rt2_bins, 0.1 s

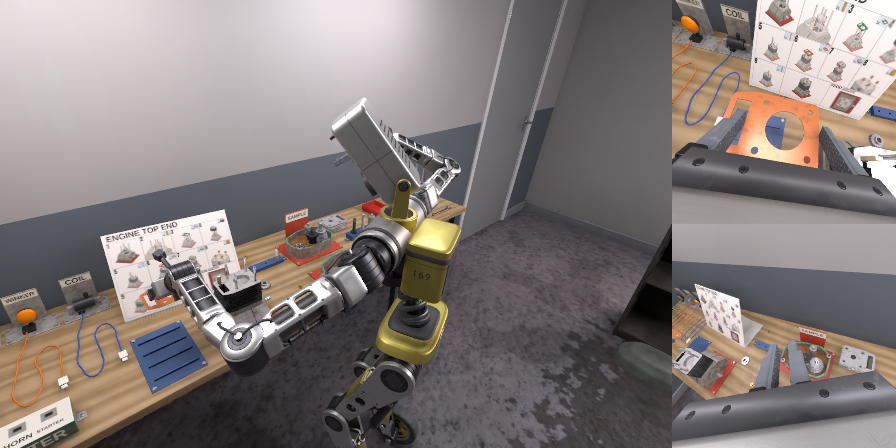R 405 -347 449, 80 17 -57, 20 -98 -1, 14. L 598 331 208, 68 -27 -68, -37 -93 0, 102. Base. Camera -201 860 893, 39 -79 -47, -88 -47 4

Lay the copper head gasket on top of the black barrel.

0 128 128 128 128 128 128 224 116 119 138 128 128 128 28 128 128 128
